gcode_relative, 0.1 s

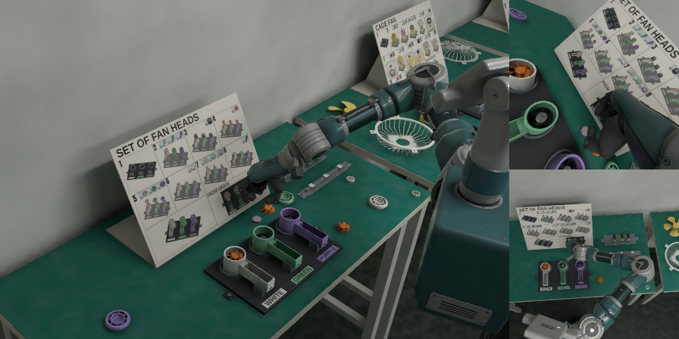R 517 -240 82, 1 1 -100, 98 18 1, 12, tips 17 27 107, 17 66 107, 6 43 74, -9 40 66, -21 39 59. Base. Camera 150 927 1035, 26 -78 -57, -93 -36 7

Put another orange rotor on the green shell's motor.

G91 G1 X0.7 Y-17.6 Z-8.7 A0.0 B0.0 C0.0 S12.1
